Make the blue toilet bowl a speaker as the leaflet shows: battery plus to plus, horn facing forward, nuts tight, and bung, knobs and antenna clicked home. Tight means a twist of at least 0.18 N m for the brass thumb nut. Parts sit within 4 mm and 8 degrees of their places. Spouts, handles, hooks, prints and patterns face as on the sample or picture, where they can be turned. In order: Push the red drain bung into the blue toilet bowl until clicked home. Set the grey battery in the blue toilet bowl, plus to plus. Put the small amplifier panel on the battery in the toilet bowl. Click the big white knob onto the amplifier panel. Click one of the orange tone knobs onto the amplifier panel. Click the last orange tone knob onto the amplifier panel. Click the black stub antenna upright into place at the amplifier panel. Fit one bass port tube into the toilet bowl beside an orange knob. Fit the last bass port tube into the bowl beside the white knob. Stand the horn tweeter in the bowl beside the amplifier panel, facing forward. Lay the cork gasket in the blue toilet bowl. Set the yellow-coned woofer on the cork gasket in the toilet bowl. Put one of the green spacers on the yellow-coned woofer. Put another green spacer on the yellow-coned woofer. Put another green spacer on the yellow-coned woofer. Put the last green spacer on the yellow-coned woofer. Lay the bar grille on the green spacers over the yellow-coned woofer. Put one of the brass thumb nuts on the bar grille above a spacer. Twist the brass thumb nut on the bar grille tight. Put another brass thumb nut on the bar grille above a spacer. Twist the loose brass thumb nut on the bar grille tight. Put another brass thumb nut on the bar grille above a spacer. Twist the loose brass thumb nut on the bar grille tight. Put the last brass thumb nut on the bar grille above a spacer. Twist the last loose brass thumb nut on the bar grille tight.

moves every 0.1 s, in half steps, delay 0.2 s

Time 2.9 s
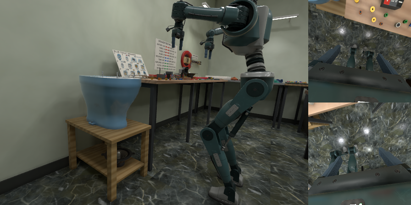C510 R621458626500600501558500582110e692383634 L538451559500600500557500582110e528413487

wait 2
L506502504502498496500
L513504509505494490500
L523508514507488484500
L533508518507484478500e500508500
L541508523510480473500e498512496
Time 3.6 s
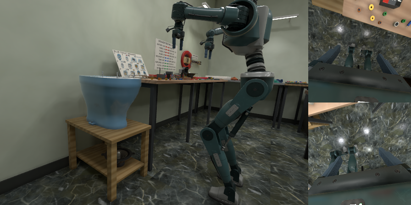C510 R621458626500600501558500582110e692383634 L540452560506600503553494585110e528414487

L548506529512476467500e498516496
L556502534511470459500e498522496
Re500498498 L562496538509464451500e498526498
L565484544508458442500e498524496
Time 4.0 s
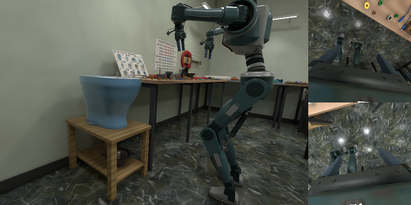C510 R621458626500600501558500582110e692382634 L551453566529595514533477591110e528418486

L563474548504452434500e500534496
Re502504502 L559458552501446428500e500536494
L548448555495444420500e501534490
L534438558490442409500e502540494
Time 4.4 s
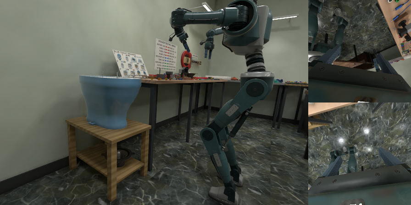C510 R621458626500600501558500582110e692382634 L564448577561572533486469594110e528424486

L514426561482440401500e503540488
L490422561475440392500e505542490
L462422562470442384500e507546490
L432428558466446378500e507542486
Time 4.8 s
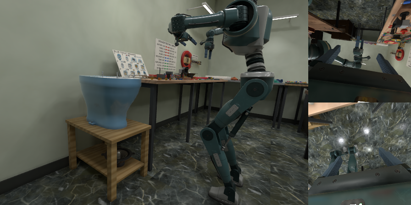C510 R621458626500600501558500582110e692383634 L568433590576526559437511577110e529432484

L402442552464448371500e507540484
L379460544463452367500e507536482
L362480533463456363500e507530480
L354498521465460363500e505522480
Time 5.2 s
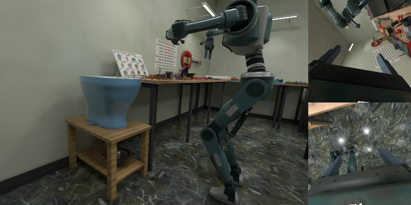C510 R621458626500600501558500582110e692383634 L549420601550482585461583540110e530440481

L357514509469462368500e503512478
L368528497472464374500e499500478
L381538484474466380500
L394544473474466384500
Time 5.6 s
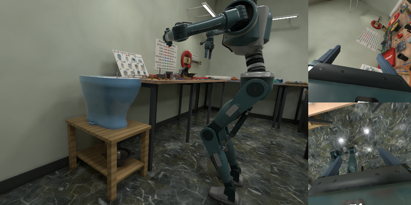C510 R621458626500600501558500582110e692383634 L518422604501479598545587518110e530442477

L406548462473462390500
L419556451472460400500
L428562439470458410500
L431564427467456422500e495464480
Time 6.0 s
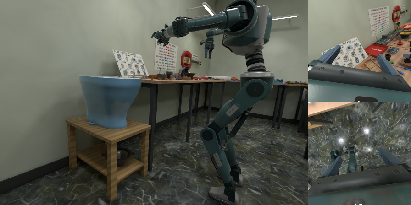C510 R621458626500600501558500582110e692383634 L497433596469512594591532526110e529436472

L437564416466456432500e495462484
L442564404464456440500
L447562394463456447500
L453554391463458453500
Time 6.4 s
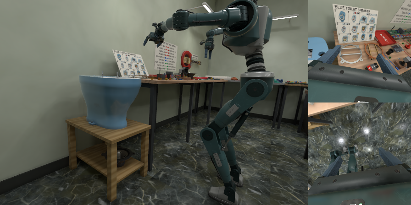C510 R621458626500600501558500582110e692383634 L484447578458554573584492553110e528429467

L461546389465460460500
L471538388464462462500
L481530391466466464500
L489522397470468466500
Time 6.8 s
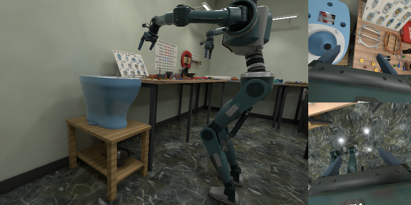C510 R621458626500600501558500582110e692383634 L475457554463582543560486579110e528426465

L496516404472472468500
L502508412476476470500
L507504420478478472500
L511500431479480477500
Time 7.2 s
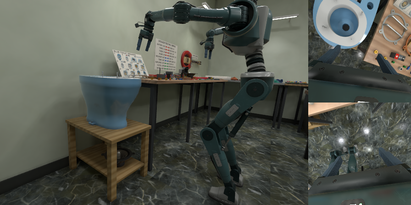C510 R621458626500600501558500582110e692383634 L474460533478596519539491592110e528423463

L514498441483484479500
L513496451487486481500e500488494
L511496461489488483500e500488496
L510496471493492488500
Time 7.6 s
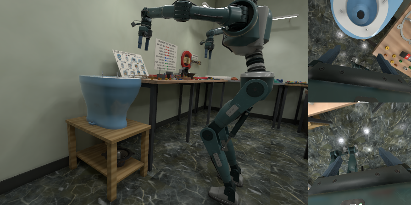C510 R621458626500600501558500582110e692383634 L477460520493600505526497597110e529421462

L507498478495494492500
L505496486496496496500
L502498494498498498500
L500500498
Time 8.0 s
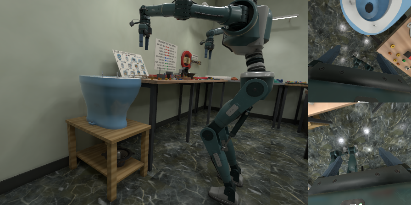C510 R621458626500600501558500582110e692382634 L478459515499600500521500598110e529420461

hold
hold
B501500498
B503498491
B508494479
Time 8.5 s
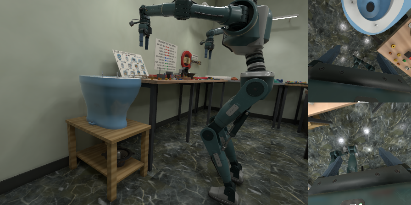C510 R621458626500600501558500582110e692382634 L478459515500600500521500598110e528420462

B513489465
B517486453
B520483442
B523481435
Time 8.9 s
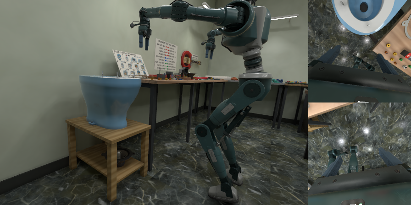C510 R630458635500600501565500576110e702382635 L477459537500600500530500595110e522420480

B525479429
B527478425
B527477424
B526478426
